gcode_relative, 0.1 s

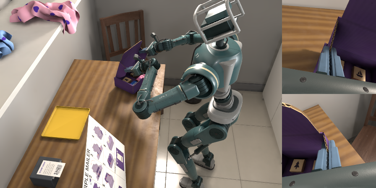R 543 -94 995, 89 3 -46, 4 -100 1, 2. L 531 120 988, 88 1 -47, 1 -100 1, 2. Base. Camera -181 1247 2009, 35 -64 -68, -89 -46 -2

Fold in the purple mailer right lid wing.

T1 G91 G1 X-10.0 Y-0.2 Z-10.1 A0.7 B-7.1 C-0.9 S0.0
T2 G91 G1 X-9.7 Y-0.5 Z-10.3 A-0.1 B-6.9 C0.8 S0.0
